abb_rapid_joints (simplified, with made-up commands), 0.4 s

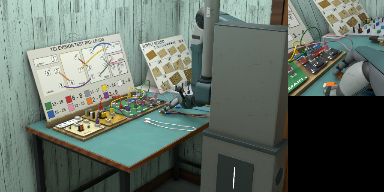R joints -72 69 113 -66 68, 199 547 23, -34 75 -56, 91 41 0, 17, tips 15 24 124, 15 69 125, 6 43 74. Torso joints 695. Base. Camera -1331 -525 698, 75 59 -31, 62 -79 0
MoveAbsJ [-71.9,69.0,113.2,-65.6,67.9], v10, fine, tool0;
g_MoveTo 17.2;
Set_thumb [15.3,24.0,124.3];
Set_index [15.4,69.4,125.3];
Set_middle [6.2,43.2,73.8];
Set_torso [694.5];
Set_base [0.0,0.0,0.0];

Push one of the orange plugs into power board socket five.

MoveAbsJ [-72.2,71.3,111.7,-66.5,67.9], v40, fine, tool0;
g_MoveTo 0.0;
Set_thumb [16.8,43.6,119.4];
Set_index [17.6,49.9,120.4];
Set_middle [6.2,43.2,70.8];
Set_base [0.1,0.0,0.0];
